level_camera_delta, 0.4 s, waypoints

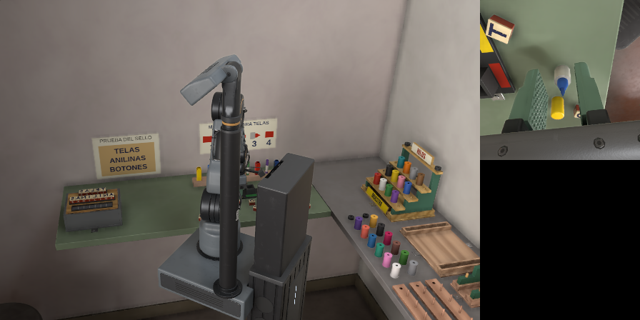R 10 1011 1617, -1 100 -1, 31 0 -95, 30. Base. Camera 1095, 1 47 88, 100 -3 0

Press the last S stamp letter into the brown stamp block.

R627540517500498499500 B500500500
